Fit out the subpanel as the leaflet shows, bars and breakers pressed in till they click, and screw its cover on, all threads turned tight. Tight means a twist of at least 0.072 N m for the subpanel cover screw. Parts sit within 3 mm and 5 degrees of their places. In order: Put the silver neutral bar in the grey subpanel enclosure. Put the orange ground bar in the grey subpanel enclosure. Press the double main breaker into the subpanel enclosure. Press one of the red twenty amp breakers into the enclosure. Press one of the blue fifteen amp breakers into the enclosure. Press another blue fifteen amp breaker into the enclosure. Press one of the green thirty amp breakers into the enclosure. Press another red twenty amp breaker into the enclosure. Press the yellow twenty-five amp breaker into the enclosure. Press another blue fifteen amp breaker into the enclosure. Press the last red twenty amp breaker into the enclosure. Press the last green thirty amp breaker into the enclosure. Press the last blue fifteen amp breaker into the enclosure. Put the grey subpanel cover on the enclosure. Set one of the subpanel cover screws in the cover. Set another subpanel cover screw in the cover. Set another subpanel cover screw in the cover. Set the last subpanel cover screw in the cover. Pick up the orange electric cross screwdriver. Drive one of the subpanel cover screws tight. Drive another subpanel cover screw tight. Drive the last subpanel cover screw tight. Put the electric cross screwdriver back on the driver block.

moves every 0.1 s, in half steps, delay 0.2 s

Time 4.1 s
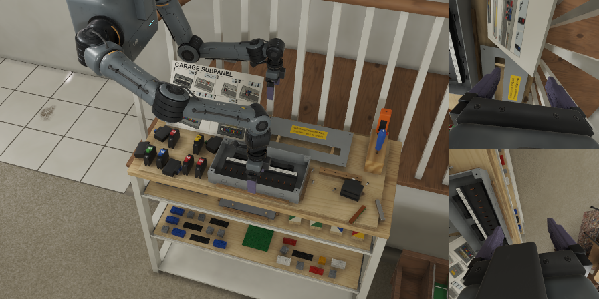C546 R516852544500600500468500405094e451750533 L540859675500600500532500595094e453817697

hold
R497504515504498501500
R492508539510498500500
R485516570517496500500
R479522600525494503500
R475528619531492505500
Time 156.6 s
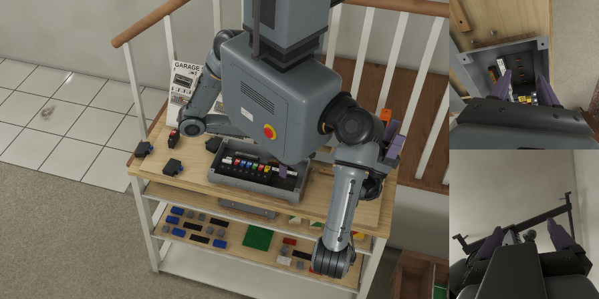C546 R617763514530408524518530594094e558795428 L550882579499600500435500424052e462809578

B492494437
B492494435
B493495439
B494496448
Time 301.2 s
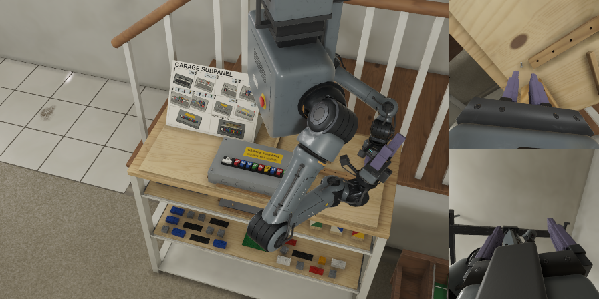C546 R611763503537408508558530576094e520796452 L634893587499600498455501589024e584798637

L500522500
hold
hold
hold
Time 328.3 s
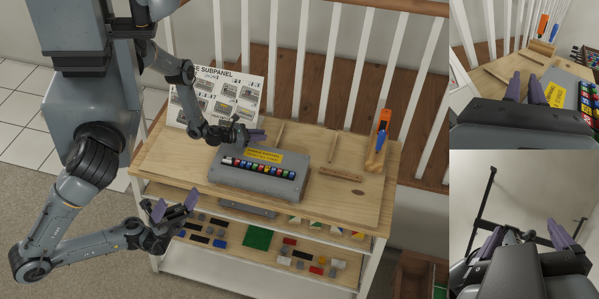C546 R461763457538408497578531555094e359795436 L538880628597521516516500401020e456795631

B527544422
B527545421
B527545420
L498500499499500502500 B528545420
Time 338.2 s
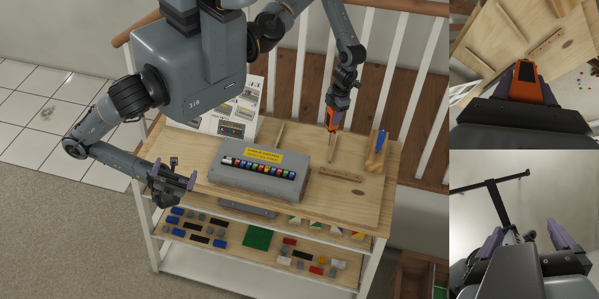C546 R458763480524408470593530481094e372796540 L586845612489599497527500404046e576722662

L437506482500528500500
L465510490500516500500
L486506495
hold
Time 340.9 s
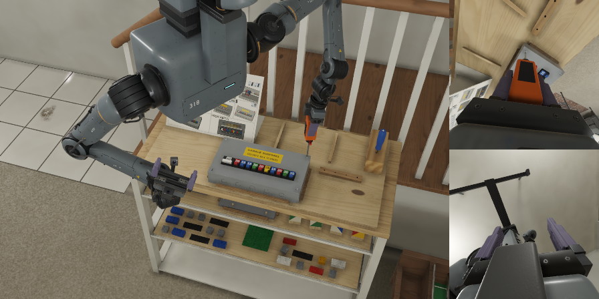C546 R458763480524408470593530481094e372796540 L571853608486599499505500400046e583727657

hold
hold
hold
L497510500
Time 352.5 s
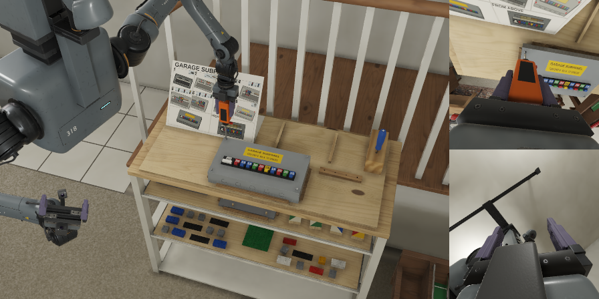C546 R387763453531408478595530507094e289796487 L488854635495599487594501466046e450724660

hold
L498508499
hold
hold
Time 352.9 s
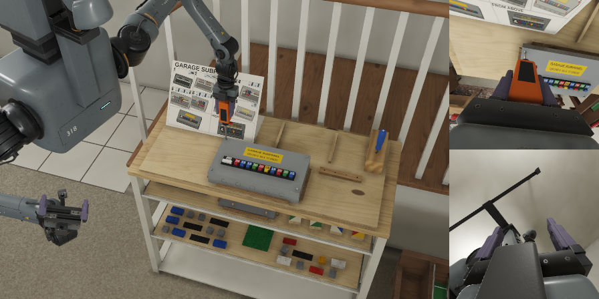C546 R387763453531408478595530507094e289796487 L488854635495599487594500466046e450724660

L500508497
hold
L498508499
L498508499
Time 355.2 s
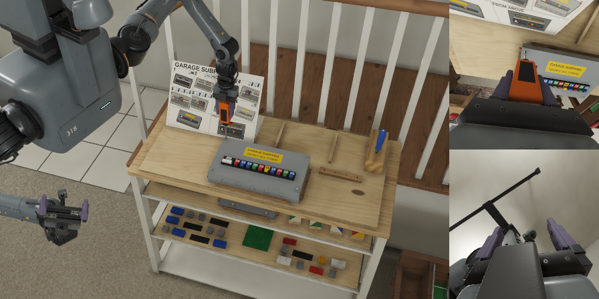C546 R387763453531408478595530507094e289796487 L488854635495599487595501468046e451724660

L497490498
L496470495e474492509
L494456484500508500500
L492446470499512502500
L482454439495522504500
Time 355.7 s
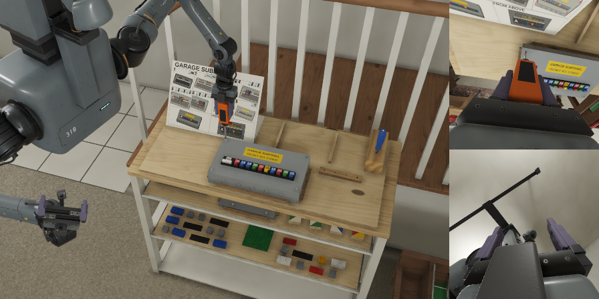C546 R387763452531408478595531507094e288796487 L487852633497599489594500467047e448724661

L469474408496528502500
L460496386499530502500
L460496384500530500500
L462494390500528500500
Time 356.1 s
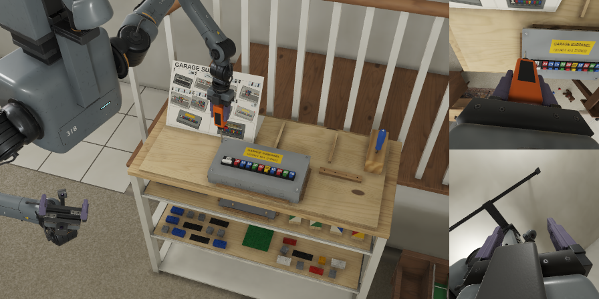C546 R387763453531408478595530507094e289796487 L481846614493599489586500450046e451723660

L464496401499526502500
L475502431497518500500
L486508461500510500500
L494506484500504500500
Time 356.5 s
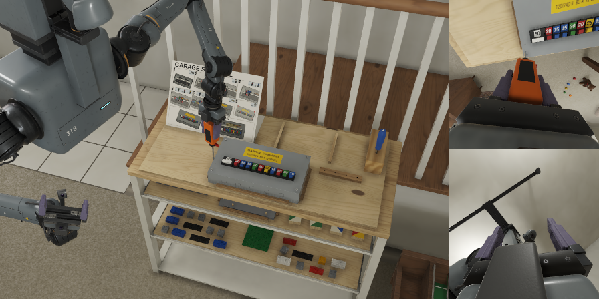C546 R387763453531408478595530507094e289796487 L474846595491599490576500435046e460728656

hold
hold
hold
hold
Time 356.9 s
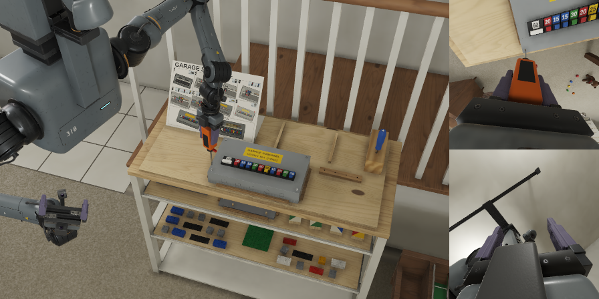C546 R387763453531408478595530507094e289796487 L473847591491599490574500433046e464731654

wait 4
L502498501
hold
hold
hold
L500514500499500502500
L501526498498500503500
L500522497
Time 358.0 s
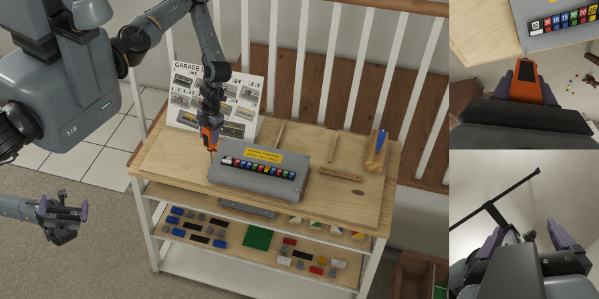C546 R387763453531408478595530507094e289796487 L473848592490599489574500433046e464732654

L500510500
L500504500
L502504501
L502508501
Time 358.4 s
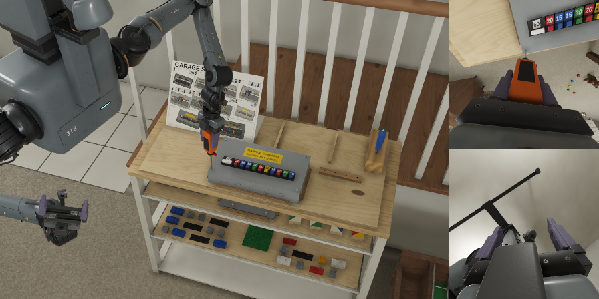C546 R387763453531408478595530507094e289796487 L473852591489599489574500433046e466733653

L500510503
L499512502
hold
hold
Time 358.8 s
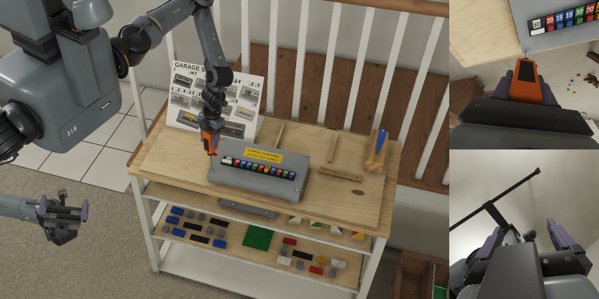C546 R387763453531408478595530507094e289796487 L473852591489599488574501433046e466733652

hold
hold
hold
hold
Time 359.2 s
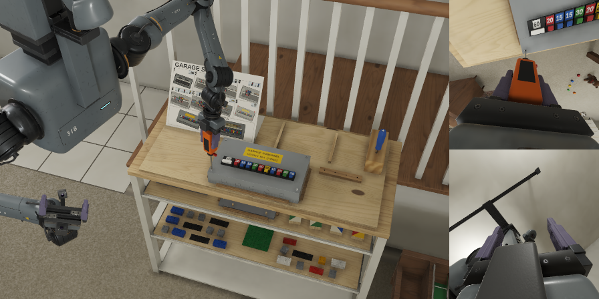C546 R387763453531408478595530507094e289796487 L473853591489599488574500433046e466734652

hold
hold
hold
L499510502
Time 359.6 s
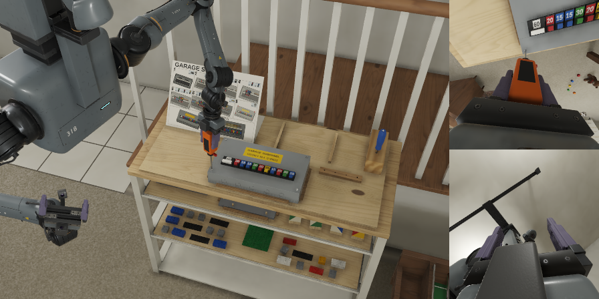C546 R387763453531408478595530507094e289796487 L473853591489599488574500433046e466734652

hold
hold
L500510500
hold
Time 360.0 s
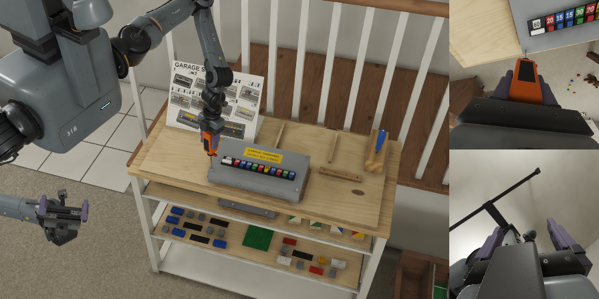C546 R387763453531408478595530507094e289796487 L473853591489599488574500433046e467734652

L499510502
hold
hold
hold
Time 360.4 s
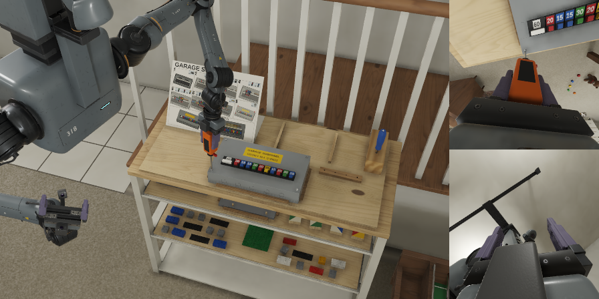C546 R387763453531408478595530507094e289796487 L473853591489599488574501433046e467734652

hold
L500510500
hold
hold
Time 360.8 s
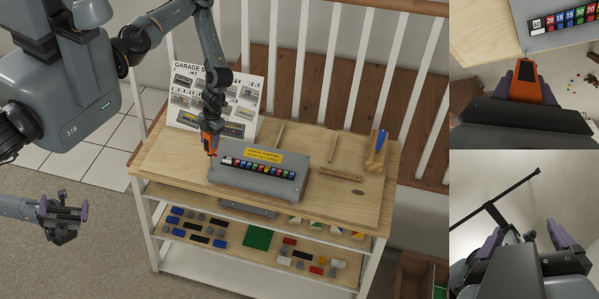C546 R387763453531408478595530507094e289796487 L473853591489599488574500433046e467734652

L497510500
hold
hold
hold
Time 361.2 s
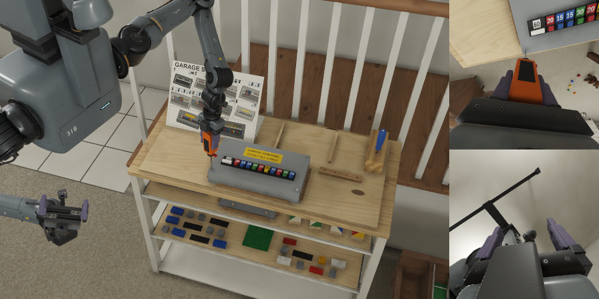C546 R387763453531408478595530507094e289796487 L473854591489599488574500433046e467734652

hold
hold
hold
L499510502
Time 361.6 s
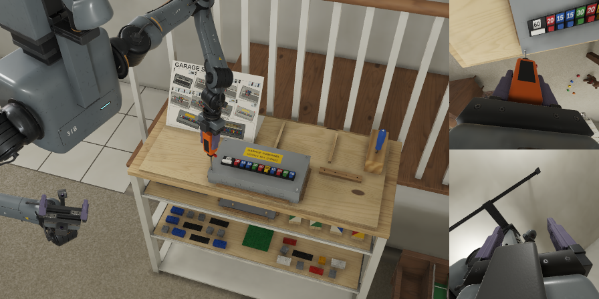C546 R387763453531408478595530507094e289796487 L473854591489599488575500434046e467734652

hold
hold
hold
hold
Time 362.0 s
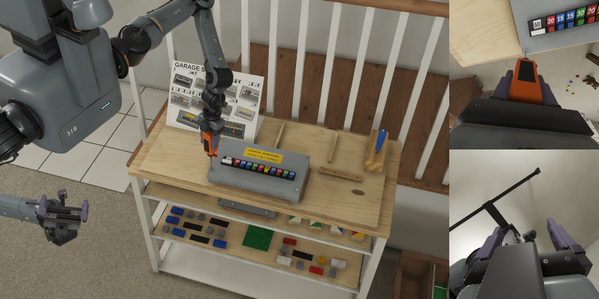C546 R387763453531408478595530507094e289796487 L473854591489599488576501435046e467734652

hold
hold
hold
hold
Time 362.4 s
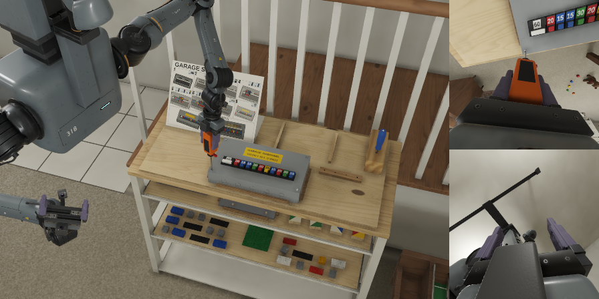C546 R387763453531408478595530507094e289796487 L473854591489599488575501434046e467734652

hold
hold
hold
hold
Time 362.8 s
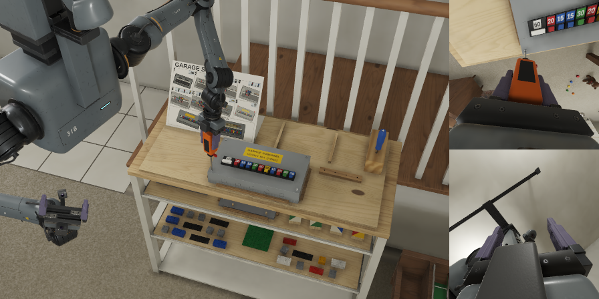C546 R387763453531408478595530507094e289796487 L473854591489599488575501434046e467734652

L497488500
L500468500
L516456494500498500500
L541458490500486500500
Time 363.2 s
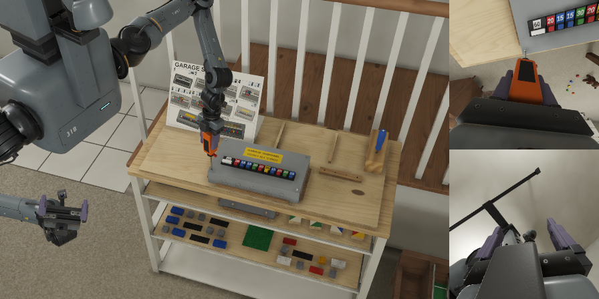C546 R387763452531408478595531507094e289796487 L473854591490599488575500434046e466734652

L569482475500472500500
L596494465500462500500
L615496461500456500500
L621496460500452500500
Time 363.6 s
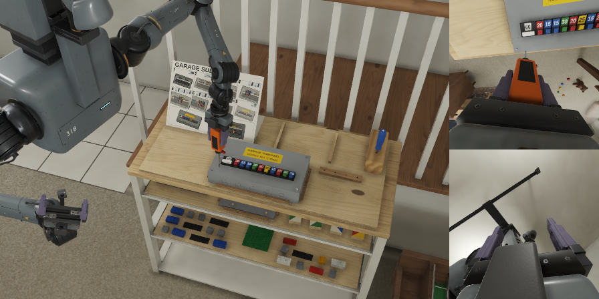C546 R387763453531408478595530507094e289796487 L487847586492599487586500449046e469734651

L622496459500452500500
L622496459501452498500e551522448
L622496459501450498500e550520442
L623494457500452497500e549520437
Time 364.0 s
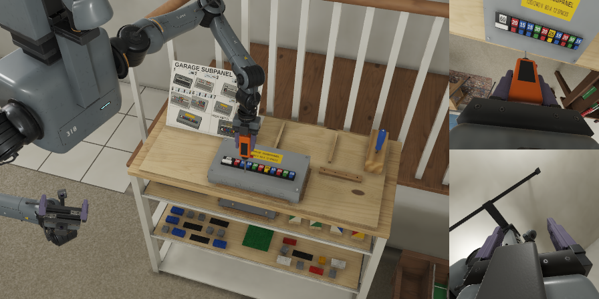C546 R387763453531408478595530507094e289796487 L511846578496599484598501479046e477739644

L622496459501452498500e551518428
L622496459501452498500
L614496463500456497500
L598498469501460498500
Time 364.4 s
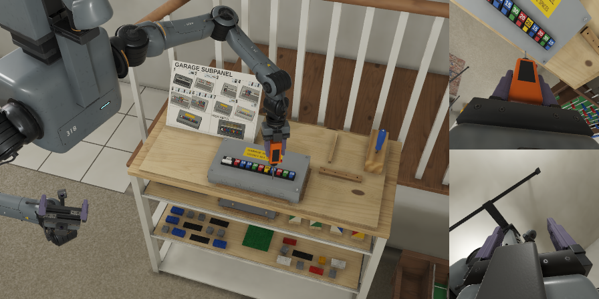C546 R387763453531408478595530507094e289796487 L541846568503599485598500521046e491745624

L569502478501472498500
L541506487501484498500
L516508499
L504502501
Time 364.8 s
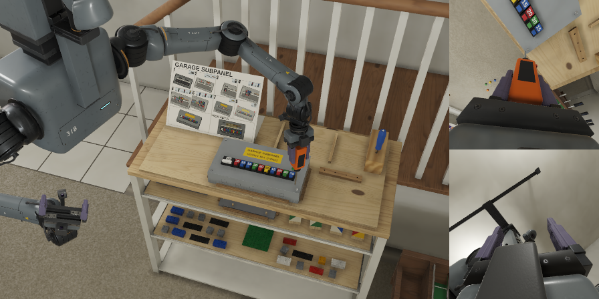C546 R387763453531408478595530507094e289796487 L557847563507599486591500542046e497749611

hold
hold
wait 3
L502514501497500500500
L502526501
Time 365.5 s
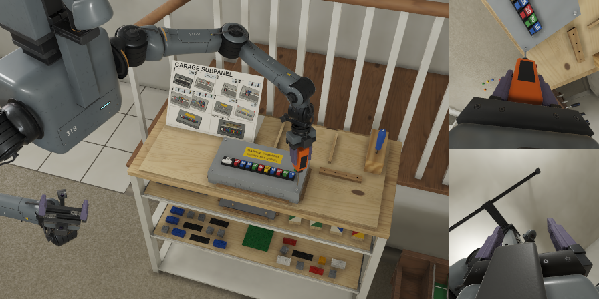C546 R387763453531408478595530507094e289796487 L558847563507599486590499543046e497749610

L500522500
L500510500
L502504501
L502504501
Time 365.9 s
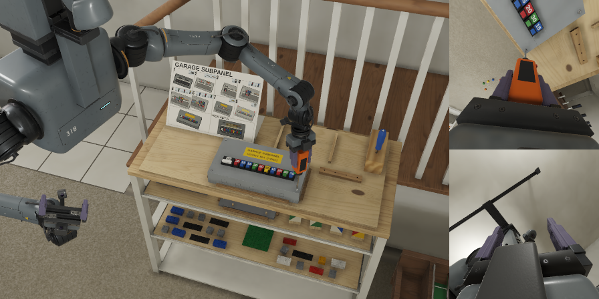C546 R387763453531408478595530507094e289796487 L558851563507599485590500543046e497751609

L500508500
L501510498
L500510497
hold
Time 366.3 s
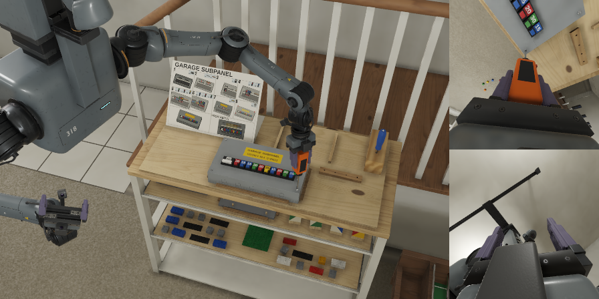C546 R387763453531408478595530507094e289796487 L558852563506599486590500543046e497752608

hold
L498510499
hold
L498510499
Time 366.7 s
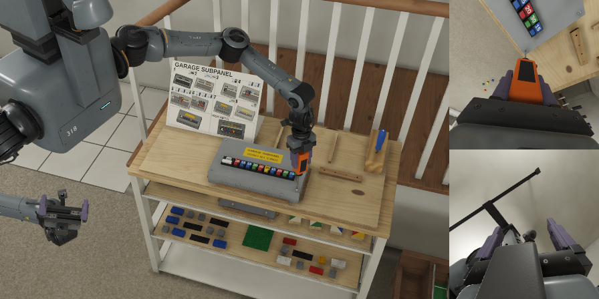C546 R387763453531408478595530507094e289796487 L558853563506599486590500543046e497752608

hold
hold
L498510499
hold
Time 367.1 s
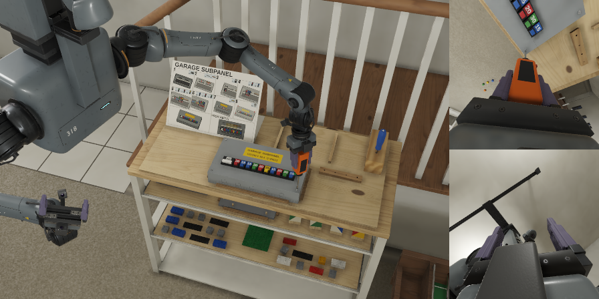C546 R387763453531408478595530507094e289796487 L558853563506599486590501543046e497752608

hold
L498510499
hold
hold
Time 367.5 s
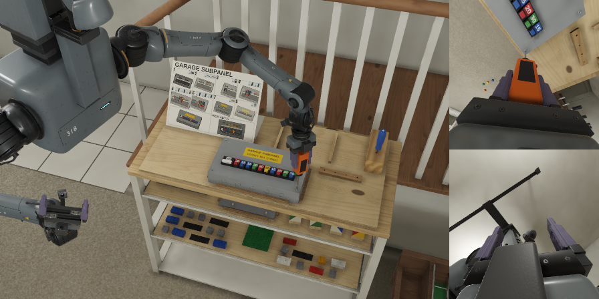C546 R387763453531408478595530507094e289796487 L558853563506599486590501543046e497752608

hold
L498510499
hold
hold
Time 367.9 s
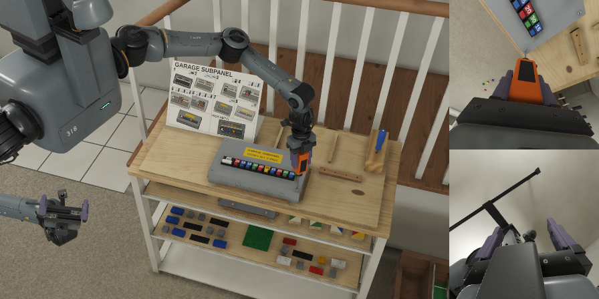C546 R387763453531408478595530507094e289796487 L558853563506599486590501543046e497752608

L500510497
hold
L498510499
L498510499
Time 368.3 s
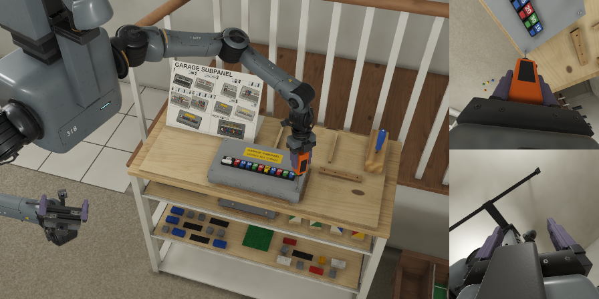C546 R387763453531408478595530507094e289796487 L558853563506599486590501543046e497752607

hold
hold
hold
L498510499
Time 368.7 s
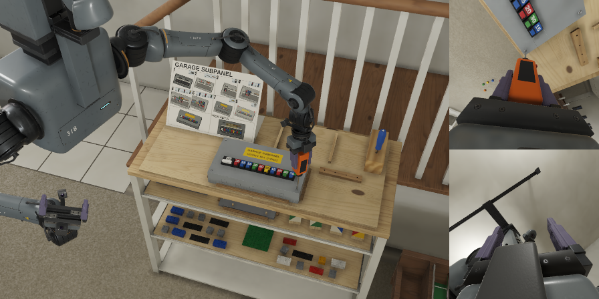C546 R387763453531408478595530507094e289796487 L558853563506599486590501543046e497752607

hold
hold
L500510497
hold
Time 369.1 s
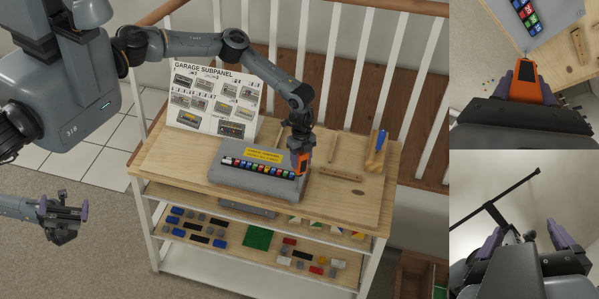C546 R387763453531408478595530507094e289796487 L558853563506599486590501543046e497752607

hold
L498510499
hold
hold
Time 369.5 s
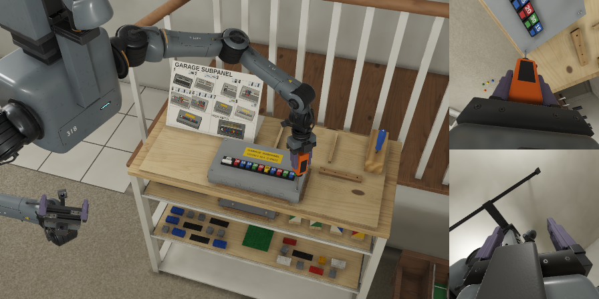C546 R387763453531408478595530507094e289796487 L558853563506599486590501543046e497752607

L500510497
hold
hold
hold
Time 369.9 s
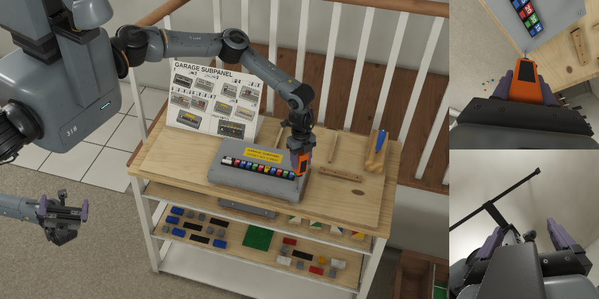C546 R387763453531408478595530507094e289796487 L558854563506599486590501543046e497752607

hold
L498510499
hold
hold
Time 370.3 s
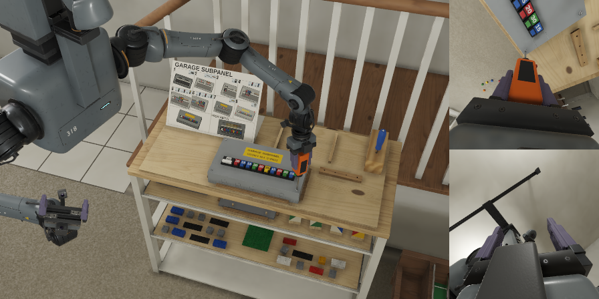C546 R387763453531408478595530507094e289796487 L558854563506599487590500544046e497752607

hold
hold
hold
hold
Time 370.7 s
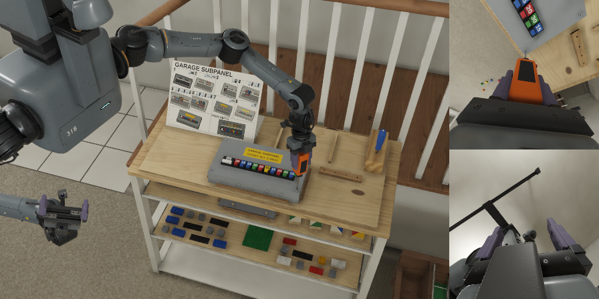C546 R387763453531408478595530507094e289796487 L558854563506599486590501544046e497752607

L498492499
L498476499
L501460498
L504446498
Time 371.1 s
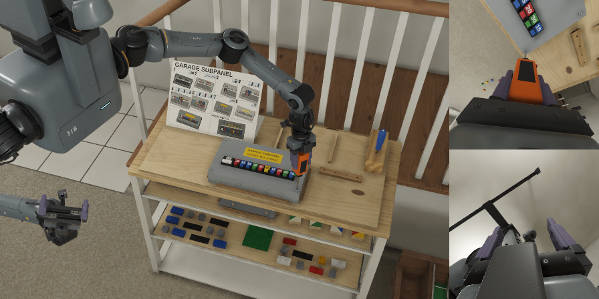C546 R387763453531408478595530507094e289796487 L558854563507599486590500544046e497752608

L507446497
L510458497
L500494500
hold
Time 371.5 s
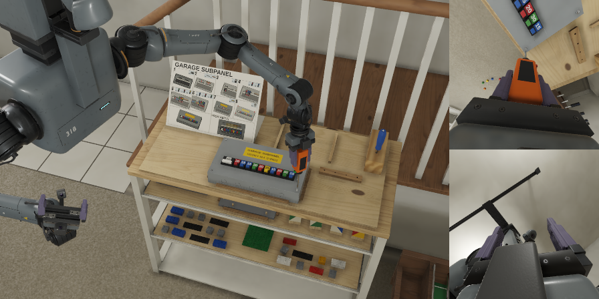C546 R387763453531408478595530507094e289796487 L558846563507599485590500543046e497749611

B501501500
B504503500
B509508500
B515514500
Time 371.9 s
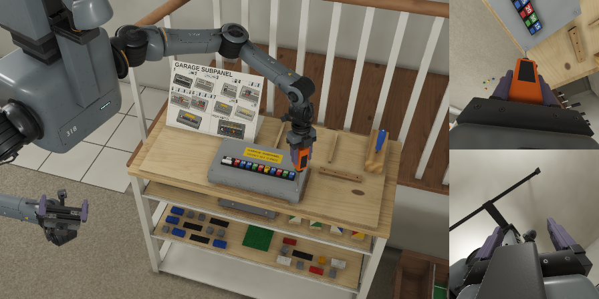C546 R387763453531408478595530507094e289796487 L558847563507599485590500543046e498749611

B521520500
B527526500
B533530500
B538534500
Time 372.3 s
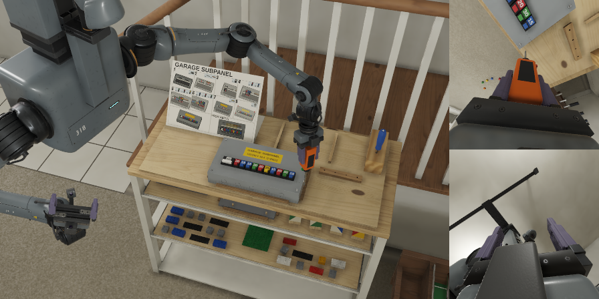C546 R397763454531408478595531507094e301796489 L568847564507599485590500543046e510749612

B542538499
B544541499
B547543500
B549545500
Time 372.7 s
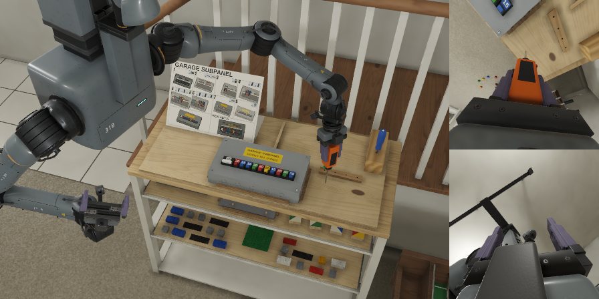C546 R421763457531408478595531507094e326796491 L592847566507599485591500542046e534749615

B550546500
B550547500
B550546500
B549545500
